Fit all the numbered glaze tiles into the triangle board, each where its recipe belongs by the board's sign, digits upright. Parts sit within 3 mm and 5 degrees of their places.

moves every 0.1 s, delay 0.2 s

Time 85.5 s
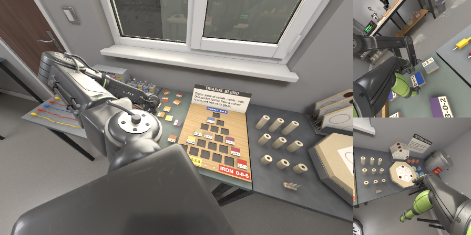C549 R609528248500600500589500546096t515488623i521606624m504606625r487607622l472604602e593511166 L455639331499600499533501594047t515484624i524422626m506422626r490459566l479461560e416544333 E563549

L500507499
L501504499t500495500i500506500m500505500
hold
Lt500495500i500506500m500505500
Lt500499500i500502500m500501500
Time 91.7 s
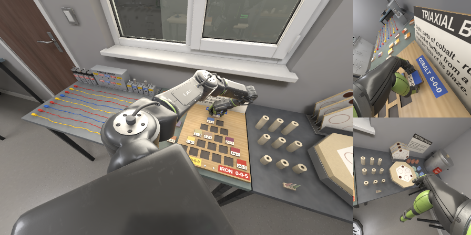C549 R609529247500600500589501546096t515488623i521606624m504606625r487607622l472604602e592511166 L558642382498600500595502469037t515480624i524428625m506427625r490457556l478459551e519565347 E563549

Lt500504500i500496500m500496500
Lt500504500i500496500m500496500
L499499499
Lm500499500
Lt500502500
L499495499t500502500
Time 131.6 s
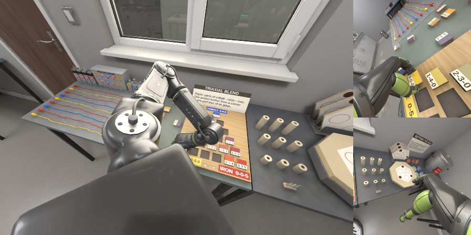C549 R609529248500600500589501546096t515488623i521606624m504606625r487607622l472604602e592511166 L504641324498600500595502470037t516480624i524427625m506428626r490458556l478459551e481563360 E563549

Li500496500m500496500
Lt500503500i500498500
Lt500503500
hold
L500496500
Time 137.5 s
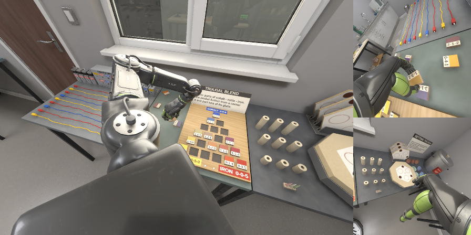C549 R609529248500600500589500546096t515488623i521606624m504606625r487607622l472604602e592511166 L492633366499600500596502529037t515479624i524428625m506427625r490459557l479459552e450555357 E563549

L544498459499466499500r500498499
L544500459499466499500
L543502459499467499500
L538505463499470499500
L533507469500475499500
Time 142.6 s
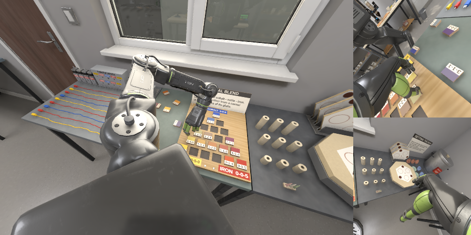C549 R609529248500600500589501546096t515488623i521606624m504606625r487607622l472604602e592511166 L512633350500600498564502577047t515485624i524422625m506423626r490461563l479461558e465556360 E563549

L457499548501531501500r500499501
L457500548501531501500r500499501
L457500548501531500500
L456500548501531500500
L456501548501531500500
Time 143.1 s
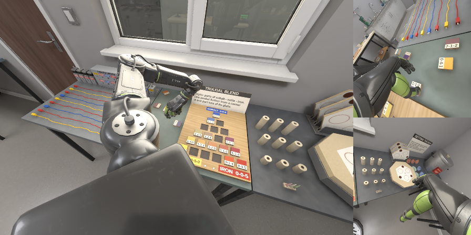C549 R609529248500600500589501546096t515488623i521606624m504606625r487607622l472604602e592511166 L490633376499600499595502532047t515485624i524422625m506423626r490460565l479461559e453555358 E563549

L459504546501529501500
L464509541502526501500
L472512532502521500500
L480512522501515500500
L489509513501509500500
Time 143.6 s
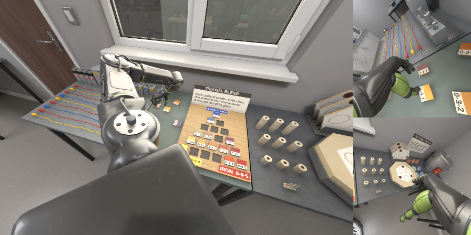C549 R609529248500600500589500546096t515488623i521606624m504606625r487607622l472604602e593511166 L468635401498600499598502480047t515485624i524422625m506423626r490460566l479461559e441553353 E563549

L495505506501504500500
hold
hold
hold
hold
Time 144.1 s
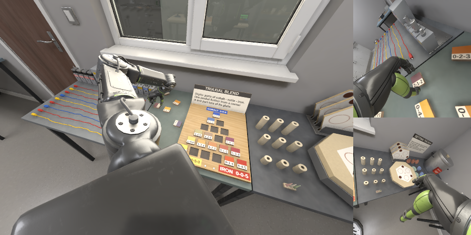C549 R609529247500600500589501546096t515488623i521606624m504606625r487607622l472604602e592511166 L462640408498600500594502465047t515485624i524422625m506423626r490460566l479461559e440553352 E563549

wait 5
L500498499
hold
hold
hold
L499501499
L499505498
L499509498
L500510499
L500507499
L500503499t500495500i500505500m501506500
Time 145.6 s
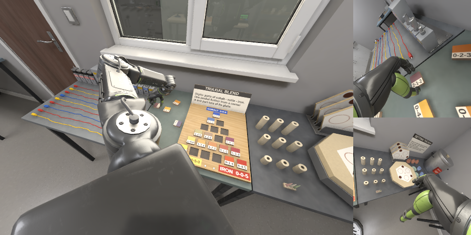C549 R609529247500600500589501546096t515488623i521606624m504606625r487607622l472604602e593511166 L462642407498600500594502465047t515485624i524422625m506423626r490460566l479461559e441554353 E563549

hold
L500499499t500495500i500505500m500506500
Lt501500500i500501500m500501499
Lt501493499i500503499m500504498r500500499l500500499
Lt501486498i499506499m500506498r500500497l500500498
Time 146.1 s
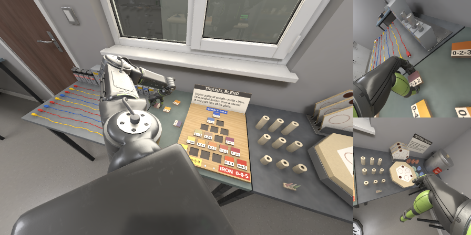C549 R609529247500600500589501546096t515488623i521606624m504606625r487607622l472604602e593511166 L462645407498600500594502465040t515482624i524427626m507427626r490460566l479461559e442554353 E563549

L500497499t501482497i499507499m499508498l501500497
L500491499i499507499r500500497
L501483497t500483496i499509498m500510497r500500497l501499497
L507478492501504500500r500500497
L516477486501508500500r500500497l500500498
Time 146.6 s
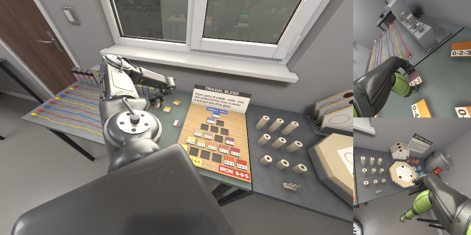C549 R609529247500600500589501546096t515488623i521606624m504606625r487607622l472604602e592511166 L462643407498600500594502465037t515480624i523427625m506428625r490460563l479461557e441554353 E563549

L528479477500514500500r500499497l500500498
L539483470500518500500
L546490465500522500500
L550496462500524500500r499499498l500499498
L551498461500524500500
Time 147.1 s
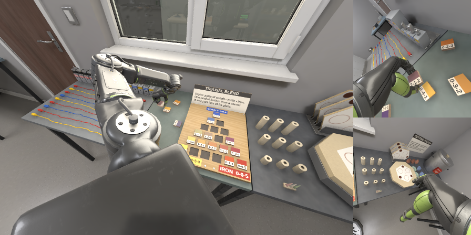C549 R609529247500600500589501546096t515488623i521606624m504606625r487607622l472604602e593511166 L474633399499600501585502448037t515480624i523428625m507428625r490459558l479460553e437552351 E563549

L551499460500524500500
L551499460500525500500r500498499l500499499
L551499460500525500500
L551499461500524500500e534508512
L551499461500524500500e537507511
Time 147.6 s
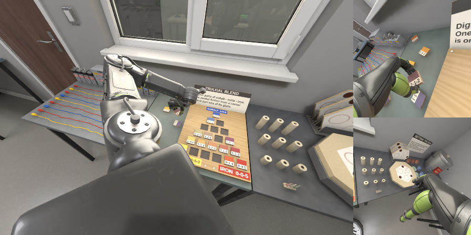C549 R609529248500600500589501546096t515488623i521606624m504606625r487607622l472604602e592511166 L501632378499600502554502416037t515480624i523428625m507428625r490458556l478459551e445554355 E563549

L552498461500524500500e542508509
L551499460500524500500e544508507
L551499460500525500500
L550500461500525500500
L545504464500522500500
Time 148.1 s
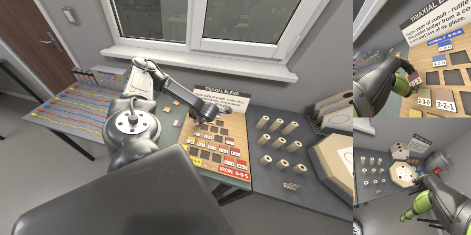C549 R609529248500600500589501546096t515488623i521606624m504606625r487607622l472604602e592511166 L529633358499600502512502401037t515480624i523428625m507428625r490457556l478458551e467559360 E563549

L538507470500518499500
L527507479500513499500
L518506485499509500500
L509504492500505500500
L503501496
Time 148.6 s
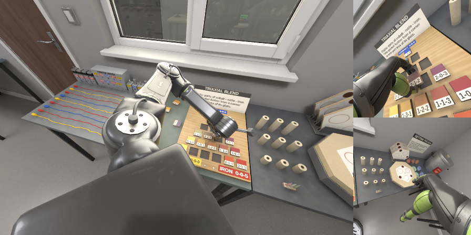C549 R609529248500600500589501546096t515488623i521606624m504606625r487607622l472604602e592511166 L550636341500600502475502403037t515480624i523428625m507428625r490457556l478458551e486564360 E563549

L500499499
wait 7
L499499500
hold
hold
L499499499
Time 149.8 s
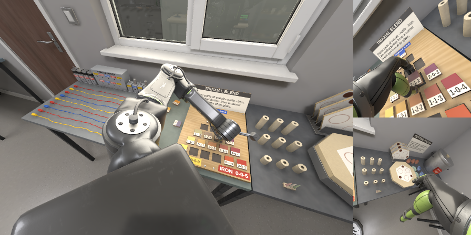C549 R609529248500600500589501546096t515488623i521606624m504606625r487607622l472604602e592511166 L553637339501600502471502404037t515480624i523428625m507428625r490457556l478458551e489564359 E563549

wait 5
L500501499499501500500
L501504499
L501506500499501500500
L500506499
L499506499
L500505499
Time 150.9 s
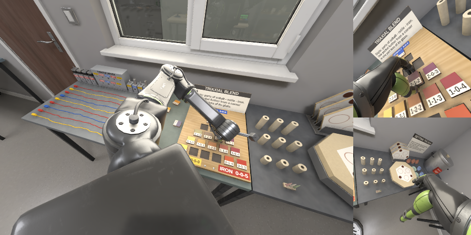C549 R609529248500600500589501546096t515488623i521606624m504606625r487607622l472604602e592511166 L554639339500600501470501405037t515480624i523428625m507428625r490457556l478458551e489565359 E563549

hold
hold
Lt502482496i500508499m499509498
hold
hold
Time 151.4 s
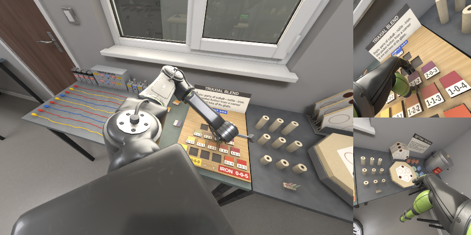C549 R609529248500600500589501546096t515488623i521606624m504606625r487607622l472604602e592511166 L554641339501600501469501405037t514480624i523428625m507428625r490457556l478458551e489566359 E563549

Lt501491499i500504499m500505499
Lt499500500i499500500m501500500
Lt500502500i500498500m500498500
Lt500504500i500496500m500496500
Li500496500
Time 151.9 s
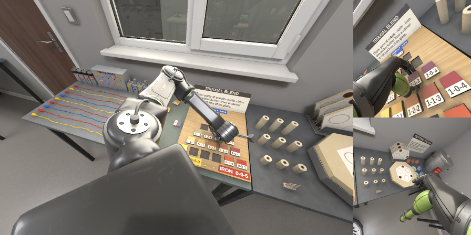C549 R609529248500600500589501546096t515488623i521606624m504606625r487607622l472604602e592511166 L554641339501600501469501405038t514481624i524427625m506428626r490457556l478458551e489566359 E563549

Lm500497500
hold
L499499500r500502504l500501503
L499496500
L499489499501500500500m500499499r500501503l501502503
L496484503501498500500t501500500r500502503l501501504
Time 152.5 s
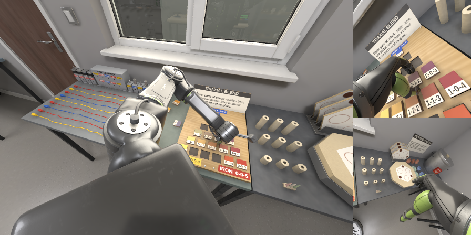C549 R609529248500600500589501546096t515488623i521606624m504606625r487607622l472604602e592511166 L554641339501600501469501405047t514485624i523423625m506423626r490458557l478459551e489566359 E563549

L491482511501494500500i500499500r500502504l501501504
L483485521500489500500l500500504
L475489531500485500500r500500502l500500502
L469493540500481500500r500500502l500500502e470490503
L465496546500478500500e467489502
